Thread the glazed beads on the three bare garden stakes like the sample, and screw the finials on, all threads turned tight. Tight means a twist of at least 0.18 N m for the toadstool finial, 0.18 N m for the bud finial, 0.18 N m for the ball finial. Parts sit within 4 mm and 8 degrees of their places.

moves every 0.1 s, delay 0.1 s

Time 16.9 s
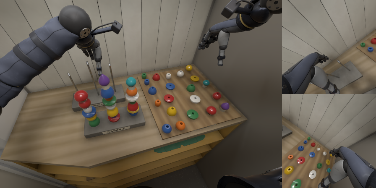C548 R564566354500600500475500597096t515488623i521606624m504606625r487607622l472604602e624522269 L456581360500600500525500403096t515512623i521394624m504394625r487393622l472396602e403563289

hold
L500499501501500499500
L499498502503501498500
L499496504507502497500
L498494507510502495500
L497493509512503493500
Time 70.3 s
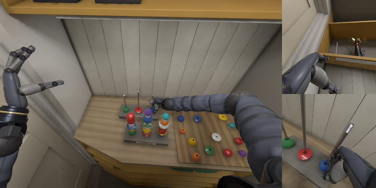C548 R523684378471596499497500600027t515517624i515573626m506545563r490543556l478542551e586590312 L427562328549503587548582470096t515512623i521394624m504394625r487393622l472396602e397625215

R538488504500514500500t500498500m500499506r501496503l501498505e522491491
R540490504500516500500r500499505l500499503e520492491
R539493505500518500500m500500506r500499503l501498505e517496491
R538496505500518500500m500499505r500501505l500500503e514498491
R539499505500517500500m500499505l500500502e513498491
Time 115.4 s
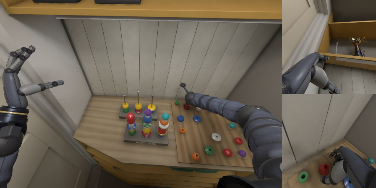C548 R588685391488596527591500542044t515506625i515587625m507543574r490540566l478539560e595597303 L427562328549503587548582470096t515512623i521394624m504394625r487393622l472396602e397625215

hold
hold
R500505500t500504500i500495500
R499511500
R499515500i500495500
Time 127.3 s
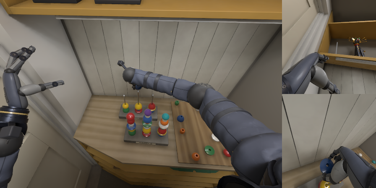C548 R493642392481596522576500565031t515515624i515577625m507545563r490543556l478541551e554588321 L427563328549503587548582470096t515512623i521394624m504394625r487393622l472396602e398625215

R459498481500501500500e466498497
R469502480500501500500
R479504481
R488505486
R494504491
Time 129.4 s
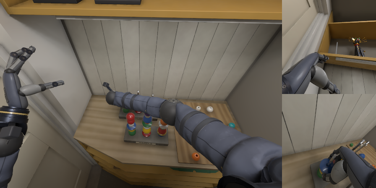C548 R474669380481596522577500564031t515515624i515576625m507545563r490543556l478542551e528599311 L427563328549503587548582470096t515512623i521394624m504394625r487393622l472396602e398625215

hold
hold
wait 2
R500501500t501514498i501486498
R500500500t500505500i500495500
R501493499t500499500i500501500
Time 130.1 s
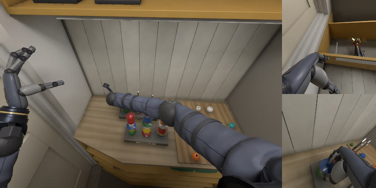C548 R474670380481596523577500564031t516515624i515576625m507545563r490543556l478542551e527599311 L427563328549503587548582470096t515512623i521394624m504394625r487393622l472396602e398625215

R502484499t500498500i501502500
R502471498t499497500i500503500
R504461497t500496500i500504500
R506454496t500496500i500505500m500499505r500498504l501499504e522484515
R511452496t500498500m500499506r500499504l500499503e524481516
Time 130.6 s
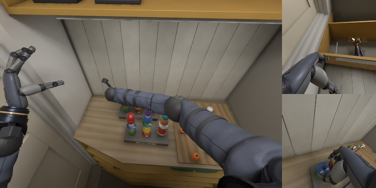C548 R475659379481596523577500564037t515511624i515581626m507545563r490543556l478542551e534597315 L427563328549503587548582470096t515512623i521394624m504394625r487393622l472396602e398625215

R522456497i500502500m500500506r500498507l501498506
R534463499m500500506r500500504l500500503
R544472501m500499505r500500503l500500503
R549480502r500500502l500500502e548491503
R551487503r500500502e548492499
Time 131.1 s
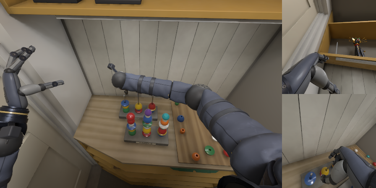C548 R490636378481595523577500564040t515509624i515584626m507544572r490541563l478540557e554589321 L427562328549503587548582470096t515512623i521394624m504394625r487393622l472396602e398625215

R552492503l501500501e548493495
R552497503m500500501r500500501l501500501e547495491
R552499503r500499501e545495488
R553502503e543495485
R553505503r500499501e541494483
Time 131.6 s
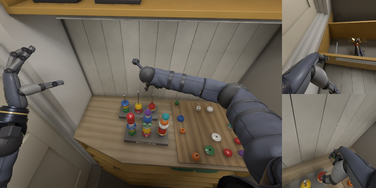C548 R519632380481596523577500564040t515509624i515584626m507543574r490541565l479540559e581585317 L427562328549503587548582470096t515512623i521394624m504394625r487393622l472396602e397625215

R552507503e538494482
R552508503e536494480
R552510503e534493479
R551511503l500499500e530493479
R551513503e527493479
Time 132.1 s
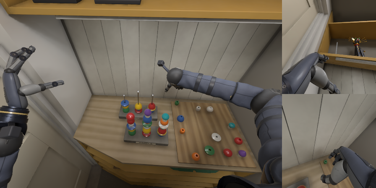C548 R548636381481596523577500564040t515509624i515584626m507543574r490540566l479540559e602582306 L427562328549503587548582470096t515512623i521394624m504394625r487393622l472396602e397625215

R551514503e524494479
R550517502e521492481
R549518502e518493482
R549519502
R549520502
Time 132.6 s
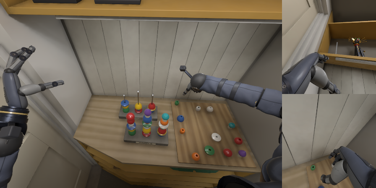C548 R576645383481596523577500564040t515509624i515584626m507543574r490540566l478539559e615578295 L427562328549503587548582470096t515512623i521394624m504394625r487393622l472396602e397625215

R548522502
R547524501
R545526501
R544527501
R543530500
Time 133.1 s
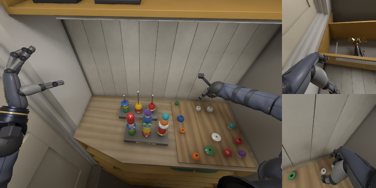C548 R602658384481596523577500564040t515509624i515584626m507543574r490540566l478539559e619578289 L427563328549503587548582470096t515512623i521394624m504394625r487393622l472396602e397625215

R540532500e494510505
R534534500
R528533500
R519530498
R512524498
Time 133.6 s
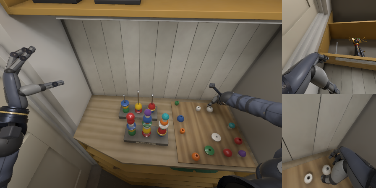C548 R623676384481596522577500564040t515509624i515584626m507543574r490540566l478539559e615585290 L427563328549503587548582470096t515512623i521394624m504394625r487393622l472396602e397625215

R506518498
R502511499
R501505500
hold
hold
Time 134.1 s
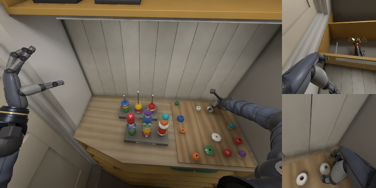C548 R626685383481596523577500564040t515509624i515584626m507543574r490540566l478539559e611591292 L427563328549503587548582470096t515512623i521394624m504394625r487393622l472396602e397625215

hold
R500504499t500505500i500495500
R500510499
R499514500i500495500
R499514500t500504500i500495500
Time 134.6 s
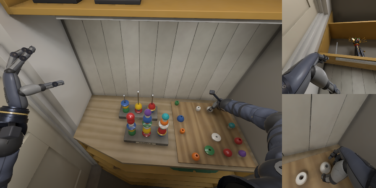C548 R626688383481596523577500564033t515513624i515580626m507543574r490540566l478539559e610593293 L427563328549503587548582470096t515512623i521394624m504394625r487393622l472396602e397625215

R500511500i500495500
R500507500t500504500i500495500
R500503500t500504500i500495500
Rt500504500i500495500
Rt499500500i500499500
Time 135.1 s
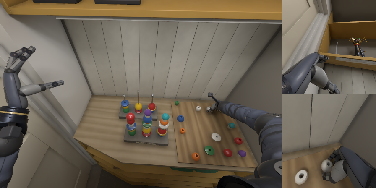C548 R626692383481596523577500564026t515517625i515573626m507543574r490540566l478539559e605597294 L427563328549503587548582470096t515512623i521394624m504394625r487393622l472396602e397625215

R500501500t500506499i500494499m500500499r500500499
Rt501513498i501487497m500500497r500500497l501501498
R500499500t502518497i502483496l501501497
R498493500t501517497m500500497r500500497
R494486500500499500500t501518496i502482495m500500497r500500497l501500498
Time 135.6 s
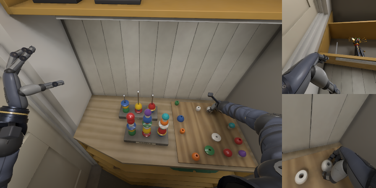C548 R626692383481596523577500564023t515519624i515571625m507543572r490540563l479540557e605597294 L427563328549503587548582470096t515512623i521394624m504394625r487393622l472396602e397625215

R485478501500497500500m500500497r500500497l501500498
R475471502500496500500m500500497r500500497l500500498
R465468503500494500500m500500497r500500497l500500498e516478496
R459468503500493500500e512481499
R456471502500492500500m500500497r500501498l500501498e509485498
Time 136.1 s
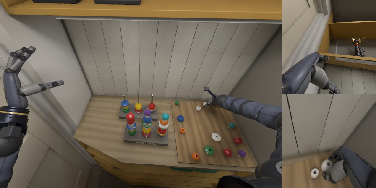C548 R613678384480596521572499570023t515519624i515571625m507543567r490540559l479540554e614588291 L427563328549503587548582470096t515512623i521394624m504394625r487393622l472396602e397625215

R455472502500492501500e506488499
R455473502500492501500e503489502
R454474501499491500500m500501498r500501499l500501499
R454475501499491500500
R454475501500491501500
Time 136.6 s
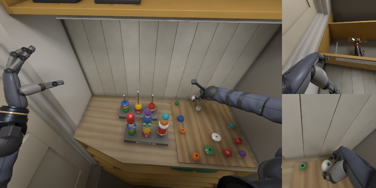C548 R588663385477596517560500580023t515519624i515571625m507544564r490541557l478541552e616581291 L427562328549503587548582470096t515512623i521394624m504394625r487393622l472396602e397625215

R453476500500491501500m500501499r500501499l500501499
R453476499500491500500
R453476499500491500500
R453477499500491500500r499501499e490497513
R452478498500491500500
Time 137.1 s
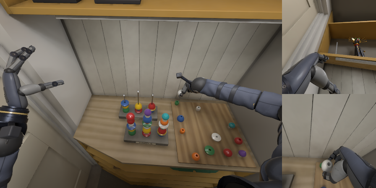C548 R562649385474596514546500589024t515519624i515571625m507545562r490542556l478542551e614580296 L427562328549503587548582470096t515512623i521394624m504394625r487393622l472396602e397625215

R452479498500491500500
R452480498500491501500
R452479497500492501500
R451480496499493500500e479500518
R450482496500493500500e476498520
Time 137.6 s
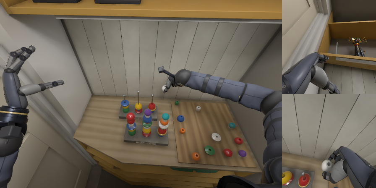C548 R535638383472596509530500595024t515519624i515571625m507545562r490543556l478542551e605580304 L427562328549503587548582470096t515512623i521394624m504394625r487393622l472396602e397625215

R450484496500494500500
R451486495500495500500
R453489494500495500500
R457492495500496500500
R465496496e475502511
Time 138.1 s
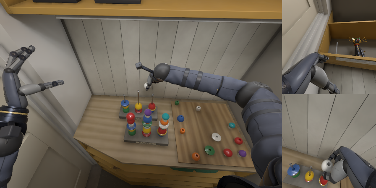C548 R508630380472596506520500598024t515519624i515571625m507545562r490543556l478542551e590581314 L427562328549503587548582470096t515512623i521394624m504394625r487393622l472396602e397625215

R473500496500499501500e481500508
R482502497
R489502498500499500500
hold
hold
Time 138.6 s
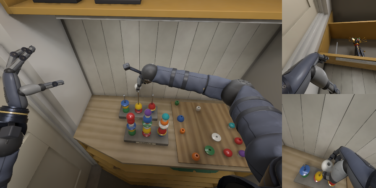C548 R496631379471596505518500598024t515519624i515571625m507545562r490543556l478542551e580582318 L427562328549503587548582470096t515512623i521394624m504394625r487393622l472396602e397625215

hold
hold
R499502500
R499506500
R499514500
R500521500501500500500
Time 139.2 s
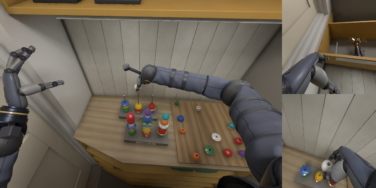C548 R496632379471596505518500598024t515519624i515571625m507545562r490543556l478542551e580583318 L427562328549503587548582470096t515512623i521394624m504394625r487393622l472396602e397625215

R500531500
R500539500501500500500
R500543499e493517495
R500542499e493515495
R500537500e492515495
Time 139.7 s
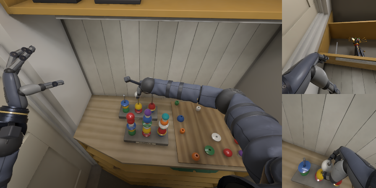C548 R496652379471596506518499598024t515519624i515571625m507545562r490543556l478542551e576593315 L427562328549503587548582470096t515512623i521394624m504394625r487393622l472396602e397625215

R500531499e492514495
R500521499e494509497
R500513499
R500506500
hold
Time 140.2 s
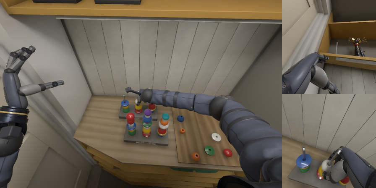C548 R496665379471596506518499598024t515519624i515571625m507545562r490543556l478542551e574597314 L427562328549503587548582470096t515512623i521394624m504394625r487393622l472396602e397625215

hold
Rt501514498i502487498
Rt501505499i501495499
R500493500t500499500i500501500
R501484500t500498500i500502500
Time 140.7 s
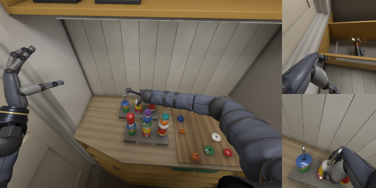C548 R496665379471596506518499598025t515519624i515572625m507545562r490543556l478542551e574597314 L427562328549503587548582470096t515512623i521394624m504394625r487393622l472396602e397625215

R504472500t500497500i500503500
R509465499500501500500t500496500i500503500
R522465499500502500500t500497500i500505500m500499505r500499504l501498503
R535470499500503500500m500498507l501497504e532481496
R545480500500504500500m500499508r500498507l500499504e536483491
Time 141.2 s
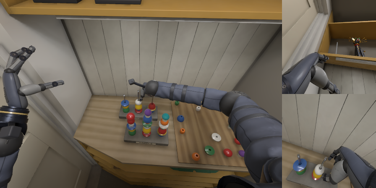C548 R503649379471596507520499598031t514514624i515577625m507544565r490542558l478541552e582591314 L427562328549503587548582470096t515512623i521394624m504394625r487393622l472396602e398625215

R551490500499505500500m500500506l501498503e537486486
R553497501499506500500m499500505r500500504l501498503e535489483
R552502501500506500500r500500502l501499503e532491482
R551507501500506500500r500500502e529493481
R551511502500507500500r500500502e525494481
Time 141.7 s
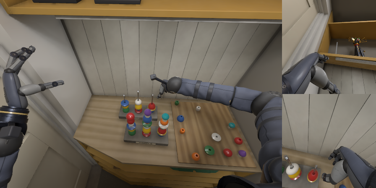C548 R531646379472596510530499595032t514514624i515579625m506543574r490540564l479539558e601584306 L427562328549503587548582470096t515512623i521394624m504394625r487393622l472396602e397625215

R551513503500507500500l500500501e521494483
R551516503499507500500t501501500l500500501
R550518503499508500500
R548519503500508500500
R547520504500507500500
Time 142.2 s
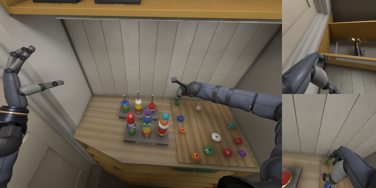C548 R559654381474596513544500590031t515515624i515579625m506543574r490541566l478539559e612581297 L427562328549503587548582470096t515512623i521394624m504394625r487393622l472396602e397625215

R547522504500506500500
R547524505500506500500
R546526505500506499500e501502497
R544527505500505499500
R542528505500504500500
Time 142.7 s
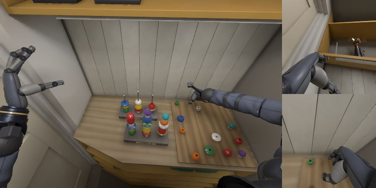C548 R588669384476596516554500584031t515515624i515579625m506543574r490541566l478539559e615583292 L427562328549503587548582470096t515512623i521394624m504394625r487393622l472396602e397625215

R539530504500504500500
R534528504
R525525503
R518521501500501500500
R510515500
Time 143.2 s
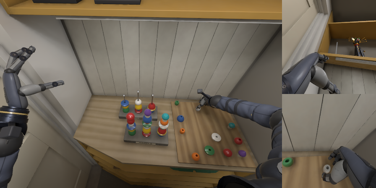C548 R604683385476596516557500582031t515515624i515579625m506543574r490541566l478539559e611589293 L427563328549503587548582470096t515512623i521394624m504394625r487393622l472396602e397625215

R504509500
R502504499
hold
R500500500
hold
Rt500504500i500496500
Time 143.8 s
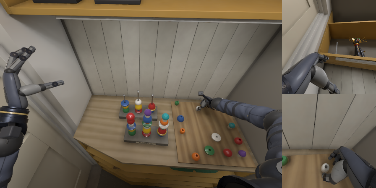C548 R606687385476596517558500582031t515515624i515579625m506543574r490541566l478539559e609592294 L427563328549503587548582470096t515512623i521394624m504394625r487393622l472396602e397625215

R500504500t500505500i500495500
R500509500i500495500
R500512500t500504500i500495500
R500512500t500503500i500495500
R500510500t500503500i500495500
